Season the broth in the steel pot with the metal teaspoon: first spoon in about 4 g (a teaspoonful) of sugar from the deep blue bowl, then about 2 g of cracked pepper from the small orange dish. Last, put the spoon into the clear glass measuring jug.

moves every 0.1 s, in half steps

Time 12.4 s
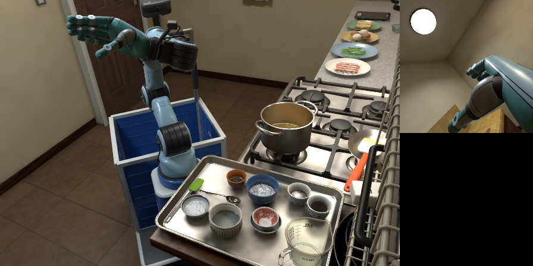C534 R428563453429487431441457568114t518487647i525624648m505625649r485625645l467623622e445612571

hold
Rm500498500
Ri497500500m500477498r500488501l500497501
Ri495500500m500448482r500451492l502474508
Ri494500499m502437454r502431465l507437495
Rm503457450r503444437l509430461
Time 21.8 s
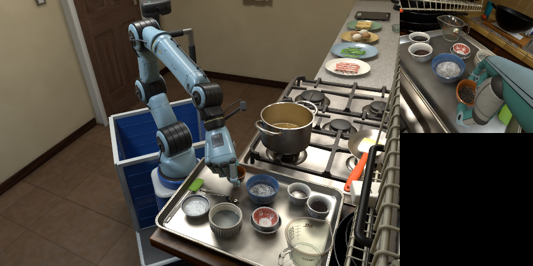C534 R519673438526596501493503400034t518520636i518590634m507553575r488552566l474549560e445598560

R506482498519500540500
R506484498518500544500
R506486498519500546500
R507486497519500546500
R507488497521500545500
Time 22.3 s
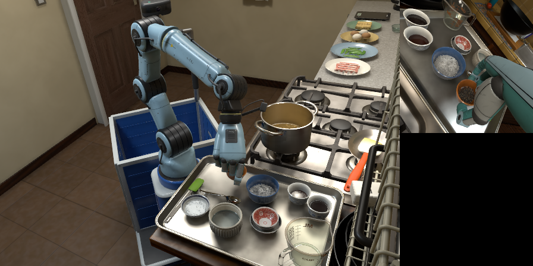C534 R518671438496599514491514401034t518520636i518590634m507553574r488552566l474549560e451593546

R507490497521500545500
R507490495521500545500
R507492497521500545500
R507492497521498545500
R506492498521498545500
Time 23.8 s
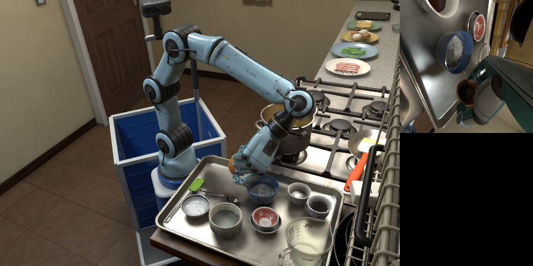C534 R518665438434563541473532409034t518520636i518590634m507553574r488552566l474549560e483593513

R494506502482500457500
R494506502481500454500
R495506504479500455500
R495506504479500455500
R494506502479500455500
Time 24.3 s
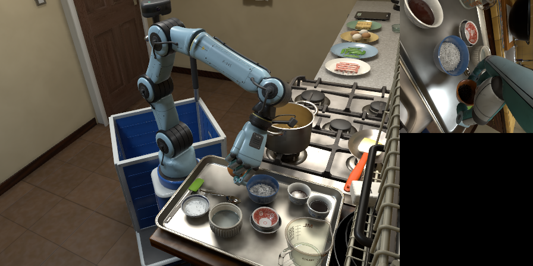C534 R518668438457585531482526405034t518520636i518590634m507553574r488552566l474549560e470590524

R494506502479500455500
R494508502479500455500
R493508503479500455500e434514575
R493508505481500454500
R493510503481500454500
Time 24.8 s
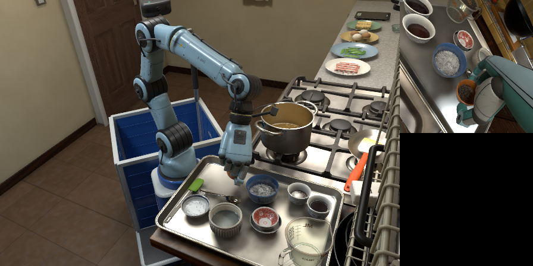C534 R518670438487597519490518402034t518520636i518590634m507553574r488552566l474549560e457591538

R493510503479500455500
R493510503479500455500
R493510503479500455500
R493512503479500455500
R493512503480500456500
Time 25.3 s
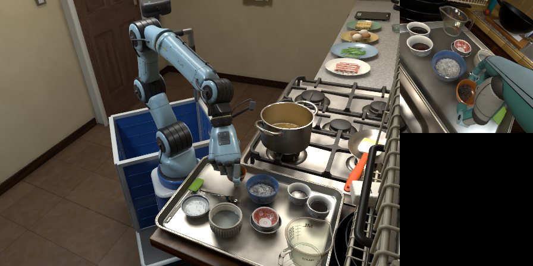C534 R519673438518598505494506400034t518520636i518590634m507553574r488552566l474549560e447596553

R494516502484502461500
R494518502488502470500
R496522502492502482500
R498520501
R500514500
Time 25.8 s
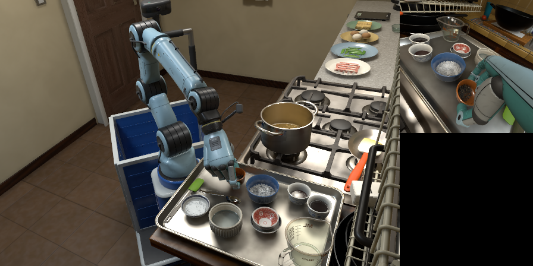C534 R519677438534594498494500400034t518520636i518590634m507553574r488552566l474549560e444599562

R500508500
hold
hold
hold
Rt500504499i501496499
Rt500499500i500499500
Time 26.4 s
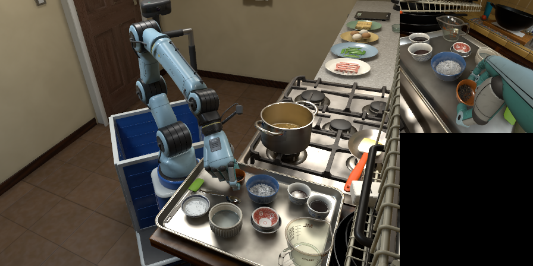C534 R519677438534594498493500400034t518520636i518590634m507553574r488552566l474549560e444599562

Rt500499501i500500501
Rt500500502i500501502
Rt500501502i500501503
Rt500500503i500501503
Rt500495508i500501507
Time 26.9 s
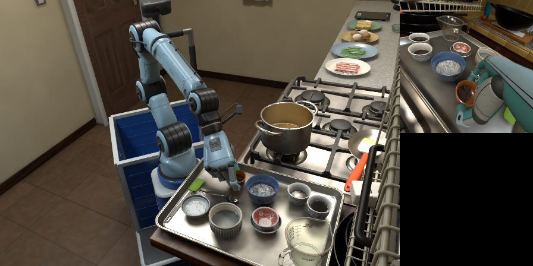C534 R519677438534594498493500400037t518518638i518593638m507553574r488552566l474549560e444599562

Rt500496507i500503507
Rt500499503i500503505m500499504r500498503l501498502
Rt500501499i500502501m500499507r500499504l500499504
Rt500500499i500501500m500500507r500498508l501498507
Rt500499499i500501500m500500507r500498506
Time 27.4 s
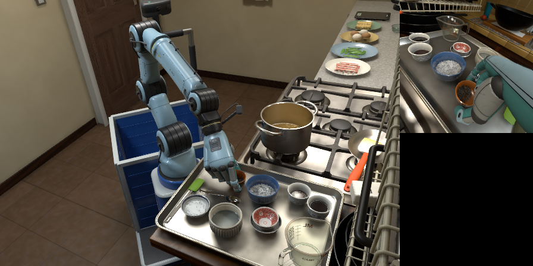C534 R519677438534594498493500400041t518515644i518596645m507552581r488550571l474548565e444599562

Ri500501500m500500506r500500504l500500502
Rt499499500m500499505r500500502l500500502
Rt500499500m500500503r500500502
Rr500499503l501500502
Rl501500502
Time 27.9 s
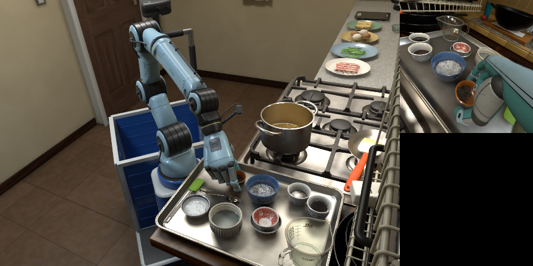C534 R519677438534594498493500400043t518514644i518597645m507552588r488548577l474547569e444599562

R500490500
R500476500t500502497i500499497
R500452500t500506490i500495491
R497436499t501508485i501492486
R479436496498510501500t501509488i501491489
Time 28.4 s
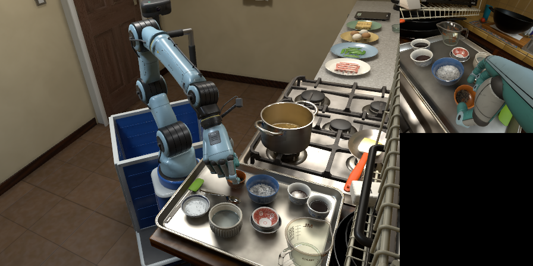C534 R518670438534594498493500400031t519522631i519589632m507552588r488548578l475547570e444599563

R459452489497522503500t502510495i502491495
R435476484495534504500t501510499i501491499
R422496478496540506500i501490500
R417508478494542507500i501495500
R422514478496542506500t501503500i501495500
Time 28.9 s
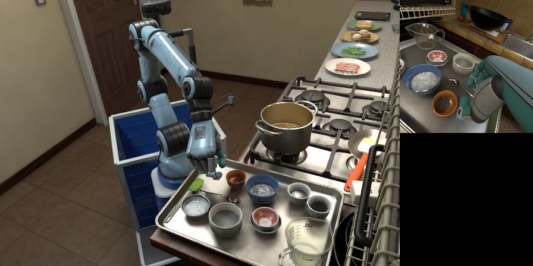C534 R505666434530595488470497405013t520533628i521577630m507552588r488548578l475547570e443600567

R437512483496534506500t501506500i501495500
R454510489497524503500t500499499i500497499
R474506494497514503500t500506496i501490495m500500497r500500498l500500498
Rt500499500i500499500m500500501r500500501l500500501
Rt500502501m500500501r500500501
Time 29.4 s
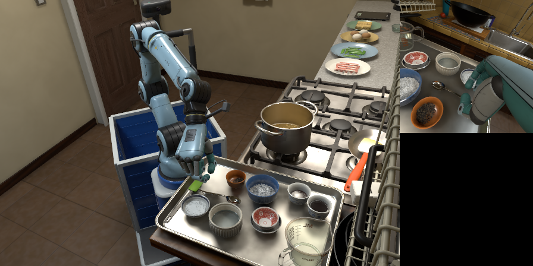C534 R497668432526595482457495410006t521537627i522570628m507552588r488548578l475547570e444601568

Rt500500501i499501501r500500501l500500501
Rt501508497i501493497m500500497r500500497l500500498
Rt500502500i500501500m500500501r500499500l501500500
R502504499m500500501r500500501
R506510498l500500501
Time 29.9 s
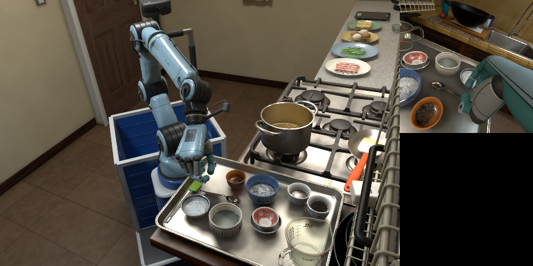C534 R497668431526595482457495410003t521540628i522572629m507552588r488548579l475547571e444601567

R510524494
R515538489t500499500
R517548489
R513550490
R506546493
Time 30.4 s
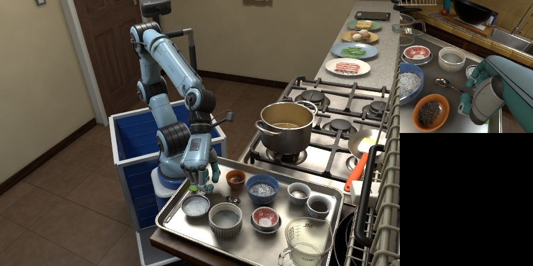C534 R500676429526595482457495410005t521539628i522572629m507552588r488548579l474547571e445601563

R500540494
R493528494
R489518489
R487510490
R490508491
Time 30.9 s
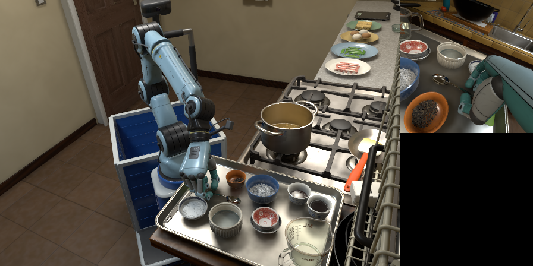C534 R498681428526595482457495410005t521539628i522572629m507552588r488548579l474547571e446602562

R493508494
hold
hold
hold
hold
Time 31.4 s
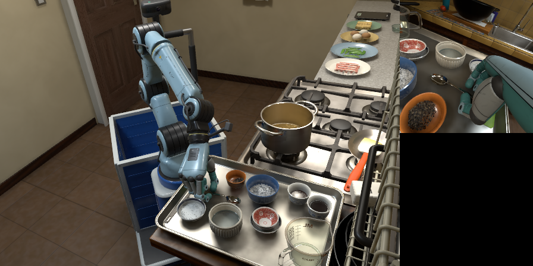C534 R498682427526595482457495410005t521539628i522572629m507552588r488548579l474547571e447602561

hold
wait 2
R500502500
R500504500
R500508500
R500508500
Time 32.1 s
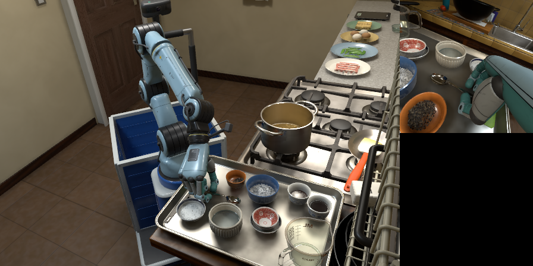C534 R498683427526595482457494410005t521539628i522572629m507552588r488548579l474547571e447602561

R500510500
R500500500
Rt500500501
hold
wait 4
R500500500t500504500i500497500
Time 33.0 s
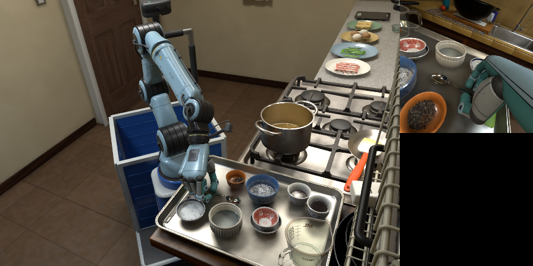C534 R498683427526595482457495410004t521540628i522572629m507552588r488548579l474547571e447602561

R500498500t500505500i500496501
Ri500496500
Rt500503500i501495500
Rt500503500i501495500
Rt500503500i501495500
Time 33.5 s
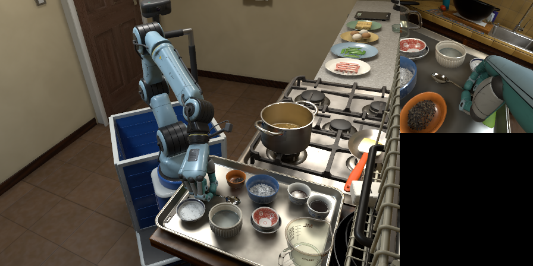C534 R498683427526595482457495410000t521545628i522566630m507552588r488548579l474547571e447602561

Rt500499499i500499499
Rt500502498i500498498m500500499r500500498l501500499
R498498501t500503498i500497498m500500496r500500496l501500497
hold
Rt500503499m500500496r500500496l501500497
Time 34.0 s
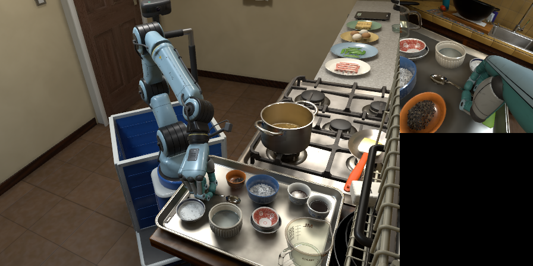C534 R497682427526595482457495410000t521546627i522565630m508552584r488548575l475547568e447602561

R500500500i500497498m500500496r500500497l500500497
Ri501497498m500500496r500500497
Rm500500497r500501497l500501498
Rm500501497l500501498
hold
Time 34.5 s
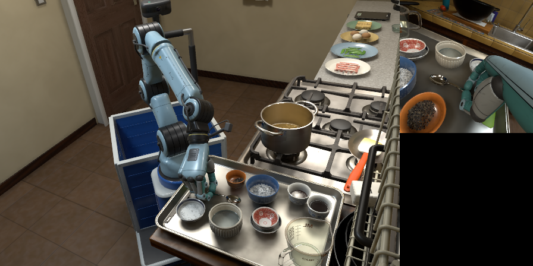C534 R498682427526595482457495410000t521546627i523565629m508553579r489548571l475548564e447602561

R500498500r499502499l500501499
R503490501
R503482503
R506474504t500504498i500496498m500500499r500501498l500501499
R506470504m500500498r500501497l500501498
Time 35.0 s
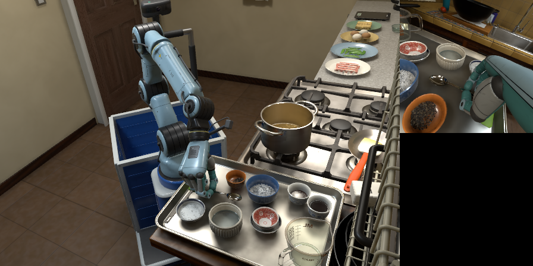C534 R498680428526595482457494410000t521546627i522565629m508553577r488551569l474549563e447601562

R506466504
R508464503t501504499m500501498
R508456503
R510448504
R512436504
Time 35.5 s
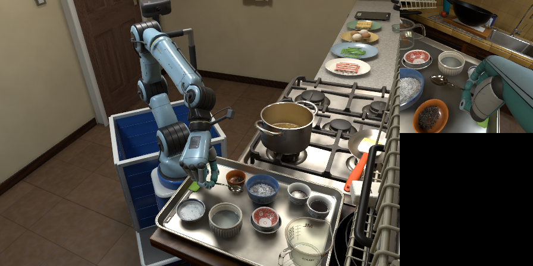C534 R500671428526595482457494410000t521546628i522565630m508554575r488551567l474550561e445600563

R518430506502500499500
R530428509503500497500
R543436515503500497500
R559450521504502494500
R566464523505502491500
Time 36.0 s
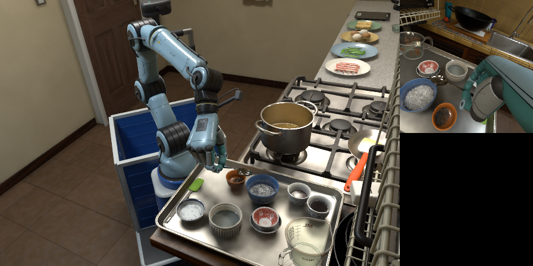C534 R508658431528595483456497410000t521546628i522565630m508554575r488551567l474550561e443598561

R556476520
R540486514504502494500
R523494508
hold
hold
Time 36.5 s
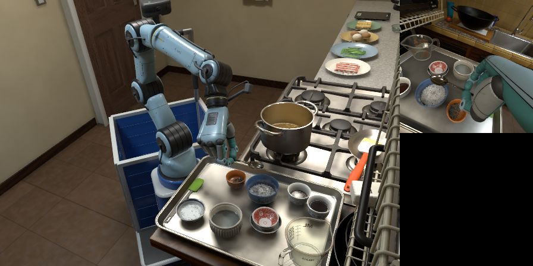C534 R515656434530594485455500411000t521546628i522565630m508554575r488551567l474550561e442597558

hold
R498500496502496504500
R500504494503490507500
R501508487505484517500
R503512481508478525500
R505514476509474531500
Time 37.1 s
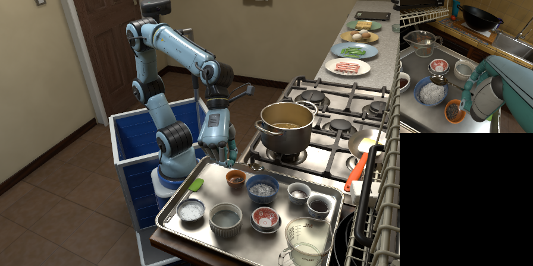C534 R514657432524597489462499408000t521546628i522565630m508554575r488551567l474550561e444596555

R505514476509470531500
R509514475509470533500
R512516476509470533500
R516522476509474531500
R518524480508476529500
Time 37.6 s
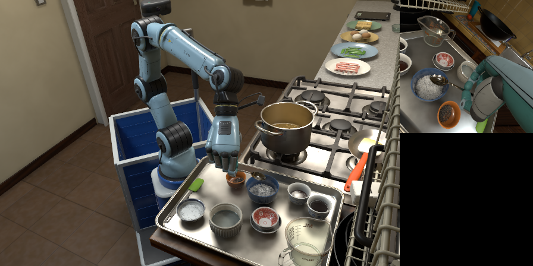C534 R515660427502600499482499402000t521546628i522565630m508554575r488551567l474550561e451593546

R519530483505484524500
R518536491505492517500
R515534494502496510500
R510530498
R506524500
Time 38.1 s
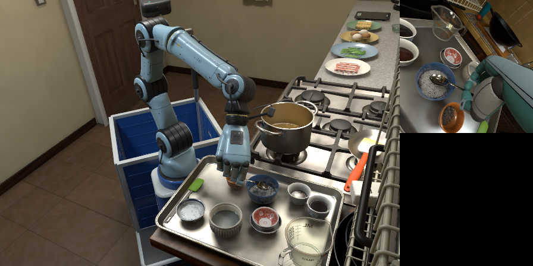C534 R518667425490599502489500401000t521546628i522565630m508554575r488551567l474550561e456592539

R502522499501500502500
R502514499
R500508500
hold
hold
